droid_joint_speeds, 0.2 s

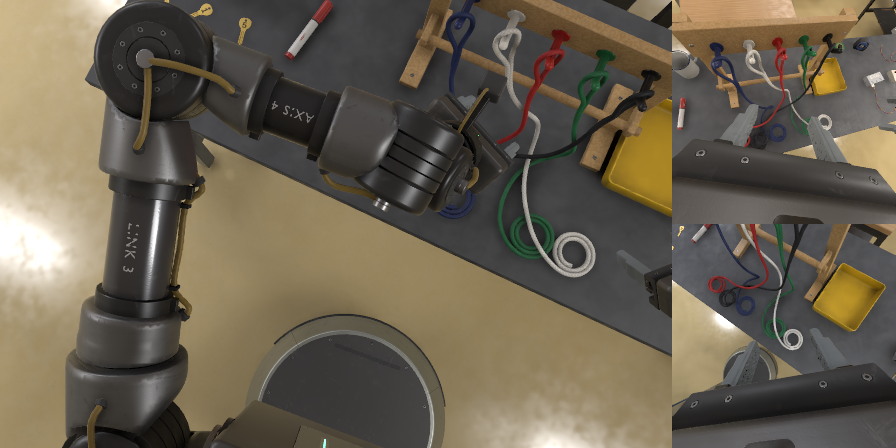R joints 103 59 -107 128 -54 -12 -65, 499 -267 1163, 39 34 -86, 65 -76 0, 70. L joints 107 16 -94 115 -70 -22 -21, 555 12 1256, 55 -32 -77, -49 -87 0, 70. Torso joints 915. Camera 276 108 2081, 12 5 -99, 34 -94 -1

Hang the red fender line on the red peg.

done
